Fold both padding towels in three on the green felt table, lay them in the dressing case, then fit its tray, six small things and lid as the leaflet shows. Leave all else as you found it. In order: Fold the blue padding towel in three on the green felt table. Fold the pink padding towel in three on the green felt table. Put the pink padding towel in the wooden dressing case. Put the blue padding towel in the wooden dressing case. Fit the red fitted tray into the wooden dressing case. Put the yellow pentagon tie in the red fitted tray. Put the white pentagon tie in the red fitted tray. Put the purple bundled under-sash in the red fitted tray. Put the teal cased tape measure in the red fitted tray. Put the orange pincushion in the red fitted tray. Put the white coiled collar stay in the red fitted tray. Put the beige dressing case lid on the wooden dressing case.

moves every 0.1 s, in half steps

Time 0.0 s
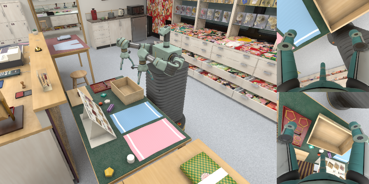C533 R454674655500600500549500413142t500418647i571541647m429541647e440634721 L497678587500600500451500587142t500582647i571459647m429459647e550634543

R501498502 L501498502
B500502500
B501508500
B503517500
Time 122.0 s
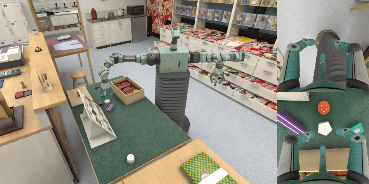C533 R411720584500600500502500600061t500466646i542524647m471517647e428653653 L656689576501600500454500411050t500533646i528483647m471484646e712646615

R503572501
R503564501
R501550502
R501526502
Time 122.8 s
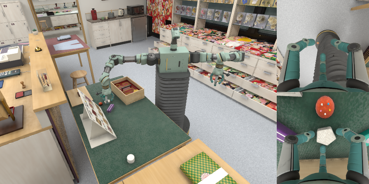C533 R411734584500600501501499600061t500466646i542524647m471517647e427655650 L656689576501600500454500411050t500533646i528483647m471484646e712646615

hold
Rm507496500
hold
Rt500502500i497498499
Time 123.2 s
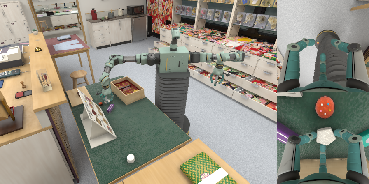C533 R411734584500600501501499600048t500472647i536521647m477513647e427655650 L656689576501600500454500411050t500533646i528483647m471484646e712646615

Rt500503500i496497498m503499499
Rt500505500i495495498m504498499
Rt500505500i495495498m505497499
Rt500506499i494494499m506497499
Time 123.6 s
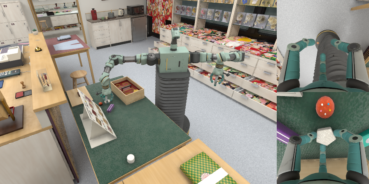C533 R411733584500600500501500600046t500473648i535520646m478513647e427655650 L656689576501600500454500411050t500533646i528483647m471484646e712646615

Rt500506498
hold
hold
R501474502
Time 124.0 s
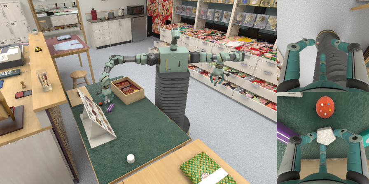C533 R411733584500600501501499600045t500474647i536520647m479513647e427655650 L656689576501600500454500411050t500533646i528483647m471484646e712646615

R504444503500498500500
R511410504498490501500
R521392505500482500500
R532392506500470500500e500492518
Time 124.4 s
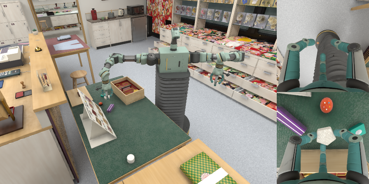C533 R412721585500600500495500600045t500474647i536520647m479513647e428653653 L656689576501600500454500411050t500533646i528483647m471484646e712646615

R539402507502464499500
R544422507501458502500
R545438509503456501500
R545454509501456502500
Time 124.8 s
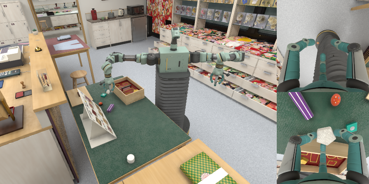C533 R421704586499600501468499595045t500474647i536520647m479513647e428651655 L656689576501600500454500411050t500533646i528483647m471484646e712645615

R545466509502456499500
R545478509500456500500
R546488511502456499500
R545492509501458502500
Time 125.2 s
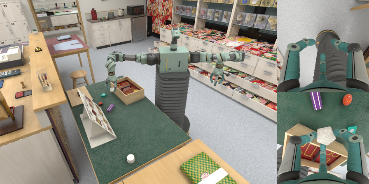C533 R428701587499600501446498584045t500474647i536520647m479513647e428650656 L656689576501600500454500411050t500533646i528483647m471484646e712645615

R545496509501458502500
R545498509500458500500
R545498509500456500500
R545498509500456500500
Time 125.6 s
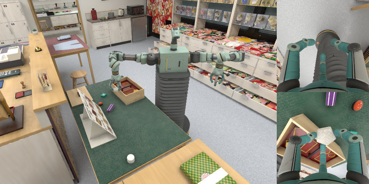C533 R436701588498600501425498566045t500474647i536520647m479513647e428649657 L656689576501600500454500411050t500533646i528483647m471484646e712645615

R545496509500456500500
R546498511500458500500
R545498509500458500500e498508496
R545498509501458502500
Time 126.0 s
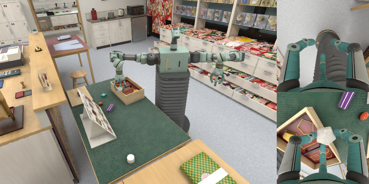C533 R445701590497600500408497540045t500474647i536520647m479513647e428649657 L656689576501600500454500411050t500533646i528483647m471484646e712645615

R545496509501456502500
R545496509500456500500
R545498509500456500500
R545498509498458501500
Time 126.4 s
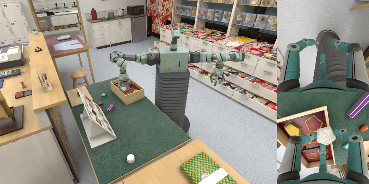C533 R453701591496600499401496513045t500474647i536520647m479513647e428650656 L656689576501600500454500411050t500533646i528483647m471484646e712645615

R546498511498458501500
R543500510498458501500
R540504509500460500500
R530516507500470500500
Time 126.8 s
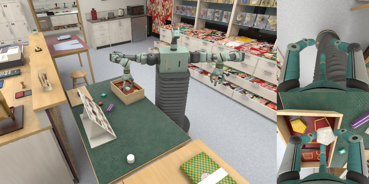C533 R460701592496600498401495490045t500474647i536520647m479513647e428650655 L656689576501600500454500411050t500533646i528483647m471484646e712645615

R521524505500480500500
R511520504
hold
R501500502
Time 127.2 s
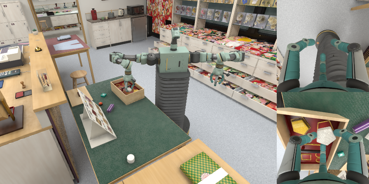C533 R462705593496600497402495481045t500474647i536520647m479513647e428650654 L656689576501600500454500411050t500533646i528483647m471484646e712645615

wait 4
R499498503
hold
hold
hold
R498522501501500502500
R498544501499502503500
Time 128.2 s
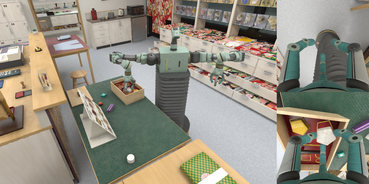C533 R462706593496600497402495482045t500474647i536520647m479513647e428650654 L656689576501600500454500411050t500533646i528483647m471484646e712645615

R498556501
R499552503
R499542503
R502530504
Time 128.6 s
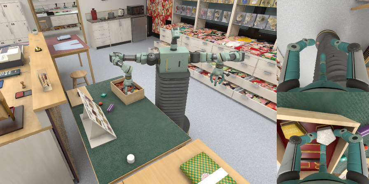C533 R462717593495600497402494482045t500474647i536520647m479513647e428651654 L656689576501600500454500411050t500533646i528483647m471484646e712645615

R501516502
hold
hold
hold
Rt500490500i508505500m493504500
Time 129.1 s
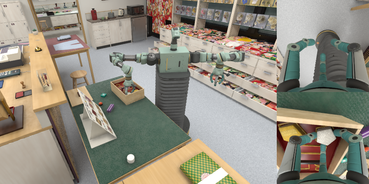C533 R462718593495600497402494482045t500474647i536520647m479513647e428651654 L656689576501600500454500411050t500533646i528483647m471484646e712645615

Rt500492499i510506500m494503500
Rt500493498i510506500m494503499
Rt500496500i504503500m496502500
Rt500500501i498499500m498501500
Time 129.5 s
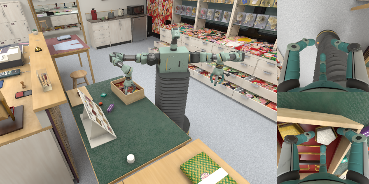C533 R462718593495600497402494482062t500466646i545525647m473516647e428651654 L656689576501600500454500411050t500533646i528483647m471484646e712645615

Rt500501501i494497500m499500500
Ri496498500
Rt500502500
hold
hold
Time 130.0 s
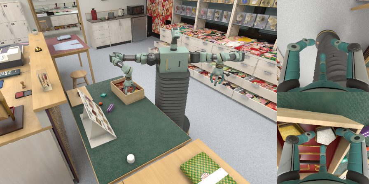C533 R462718593495600497402494482058t500468647i541523647m472516647e428651654 L656689576501600500454500411050t500533646i528483647m471484646e712645615

R501472502
R497444499500502500500
R479420484500506500500
R459418467502512499500
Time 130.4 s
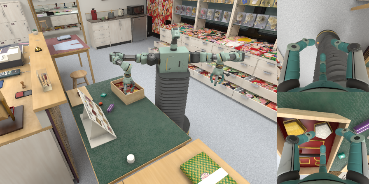C533 R459709591495600497401494485058t500468647i541523647m472516647e428650654 L656689576501600500454500411050t500533646i528483647m471484646e712645615

R432440445501520497500
R414470431503526496500
R403494423503530496500
R402506421501530497500
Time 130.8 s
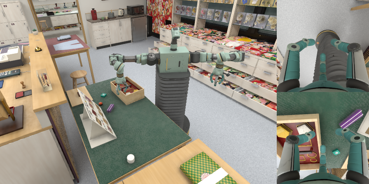C533 R444703578497600500400497501058t500468647i541523647m472516647e427652647 L656689576501600500454500411050t500533646i528483647m471484646e712645615

R403518423499530498500
R405528427499528498500
R411540430499526498500e507532429
R420546435500524500500e511532432
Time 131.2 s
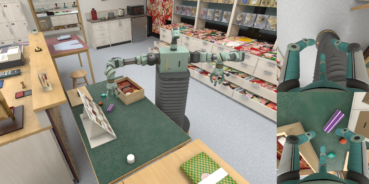C533 R427709564500600500402500518058t500468647i541523647m472516647e428659636 L656689576501600500454500411050t500533646i528483647m471484646e712645615

R439542450500518500500e511522441
R459532467499512503500
R479516486499506503500
hold
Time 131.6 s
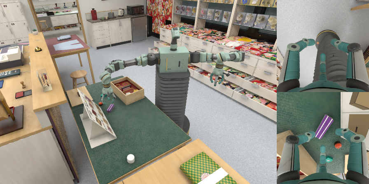C533 R420715559500600501403500526058t500468647i541523647m472516647e430662628 L656689576501600500454500411050t500533646i528483647m471484646e712645615

hold
hold
hold
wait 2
R501496502t500498500i505503500m491505501
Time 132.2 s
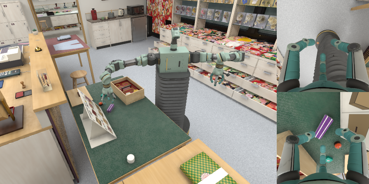C533 R420715559499600500403499526058t500468647i541523647m472516647e430662628 L656689576501600500454500411050t500533646i528483647m471484646e712645615

hold
Rm491505501
Rm492505500
Rm492504499
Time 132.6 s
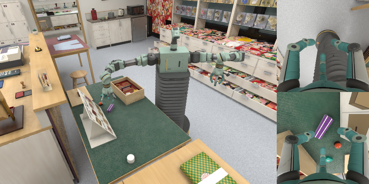C533 R420715559499600500403499526070t500466647i545526647m463522648e430662628 L656689576501600500454500411050t500533646i528483647m471484646e712645615

Rm492504499
Rm494503499
hold
hold
hold
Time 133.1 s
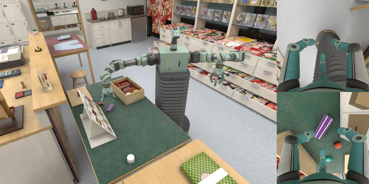C533 R420715558499600500403499526076t500466647i545526647m455526647e430662628 L656689576501600500454500411050t500533646i528483647m471484646e712645615

hold
R502520499499502498500
R502544499
R502566499
R500572500
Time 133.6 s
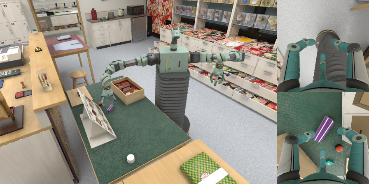C533 R420722558500600500404500526077t500466647i545526647m455526647e430664628 L656689576501600500454500411050t500533646i528483647m471484646e712645615

R501564502
R501548502
R501526502
hold
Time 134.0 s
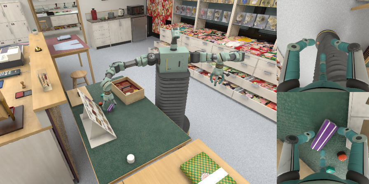C533 R420731558500600500404500526077t500466647i545526647m455526647e430667627 L656689576501600500454500411050t500533646i528483647m471484646e712645615

hold
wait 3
R502496504
R504496503
hold
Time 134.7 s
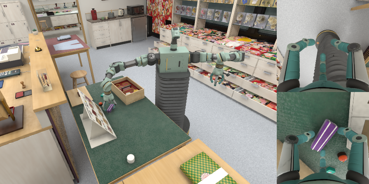C533 R420732558500600500404500526077t500466647i545526647m455526647e430667628 L656689576501600500454500411050t500533646i528483647m471484646e712645615

hold
R501496502
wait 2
Rt500509500i494497500m507497500
hold
Rm506497500
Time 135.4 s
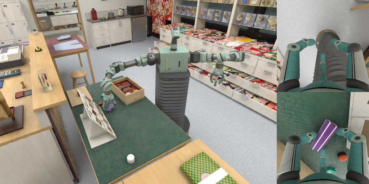C533 R420732558500600500404500526067t500472647i542524647m459524647e430667628 L656689576501600500454500411050t500533646i528483647m471484646e712645615

hold
Rt500503499i497498499
Rt500505498i496497499m503497499
Rt500506498i495496499m504496499
Rt500507498i494495499m504495499
Ri494495500m504494499
Rt500507498m505494499
Ri495494500m505494500
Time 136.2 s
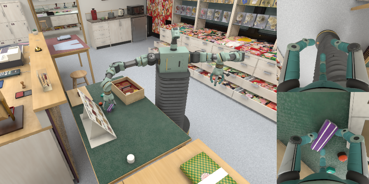C533 R420732558500600500404500526061t500475647i538523647m461522647e430667628 L656689576501600500454500411050t500533646i528483647m471484646e712645615

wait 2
R503474505
R507448510500502500500
R519416524498508501500
R531398540499516503500
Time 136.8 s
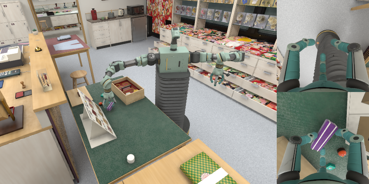C533 R421725559500600500404500528061t500475647i539522647m461522647e430664630 L656689576501600500454500411050t500533646i528483647m471484646e712645615

R544392556502522504500
R554398567502526504500
R562416579504530503500
R569434588504534503500
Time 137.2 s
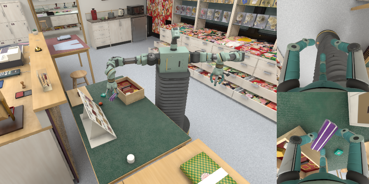C533 R428709569498600500408498540061t500475647i539522647m461522647e428656640 L656689576501600500454500411050t500533646i528483647m471484646e712645615

R576456598504538503500
R581472603504540503500
R582486605504540503500
R582494605506540504500
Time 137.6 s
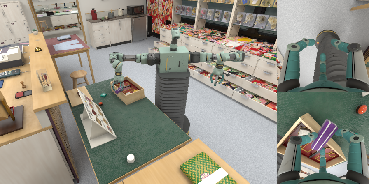C533 R444701588495600503422494563061t500475647i539522647m461522647e428649654 L656689576501600500454500411050t500533646i528483647m471484646e712645615

R582498605506540504500
R580502601505540502500e508494552
R566508583503532501500
R547514559503524501500
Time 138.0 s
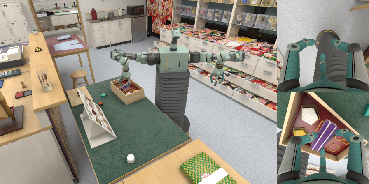C533 R458701606494600507440491579061t500475647i539522647m461522647e429647665 L656689576501600500454500411050t500533646i528483647m471484646e712645615

R525512532
hold
hold
hold
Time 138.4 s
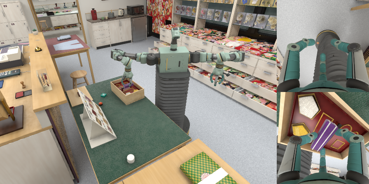C533 R461703610494599508444490582061t500475647i539522647m461522647e430647667 L656689576501600500454500411050t500533646i528483647m471484646e712645615

hold
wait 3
R501500502
hold
hold
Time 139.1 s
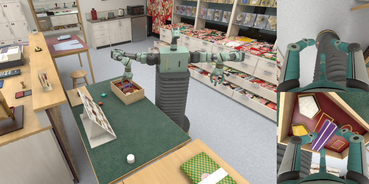C533 R461703610494599508444490582061t500475647i539522647m461522647e430647667 L656689576501600500454500411050t500533646i528483647m471484646e712645615

hold
R501520502500502500500
R503542501
R503554501
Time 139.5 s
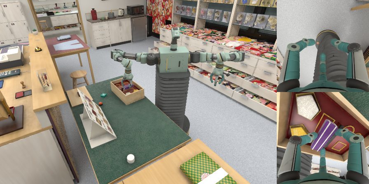C533 R461708610494599509445490583061t500475647i539522647m461522647e430648666 L656689576501600500454500411050t500533646i528483647m471484646e712645615

R502550499
R501540502
R501530502
hold
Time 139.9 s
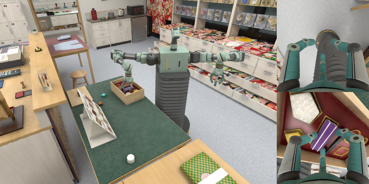C533 R461715610494599509445490583061t500475647i539522647m461522647e429648665 L656689576501600500454500411050t500533646i528483647m471484646e712645615

R501504502
hold
hold
Rt500491500i511506500m489506500
Rt500492498i512507500m488507500
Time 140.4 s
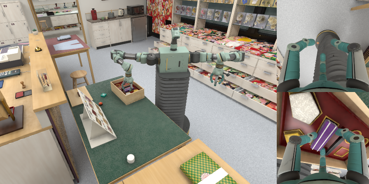C533 R461716610494599509445490583067t500472647i542524647m458524647e429648665 L656689576501600500454500411050t500533646i528483647m471484646e712645615

Rt500494498
Rt500493499i505503499m495503499
Rt500497501i498499500m502499500
Rt500499502i496498500m504498500
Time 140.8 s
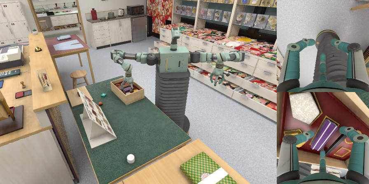C533 R461716610494599509445490583084t500465646i549528647m450528647e429648665 L656689576501600500454500411050t500533646i528483647m471484646e712645615

Rt500501501m504498500
hold
Rt500501500
Rm501500500
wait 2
R499472503
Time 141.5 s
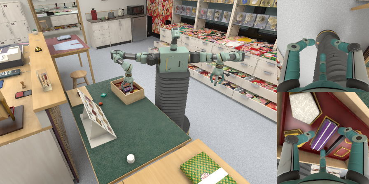C533 R461716610494599509445490583077t500466647i546527647m454526647e429648665 L656689576501600500454500411050t500533646i528483647m471484646e712645615

R493444504500504500500e502500508
R467426505499514498500
R440428510498526496500
R413452514497538495500
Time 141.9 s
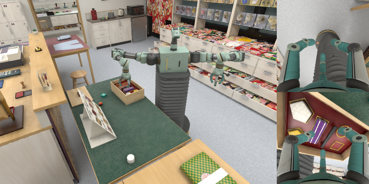C533 R454704611497600508454491588077t500466647i546527647m454526647e431647670 L656689576501600500454500411050t500533646i528483647m471484646e712645615

R402476518495544494500
R394494517495546494500e517492552
R393498518495544494500e513500536
R394500517497544495500e508504525
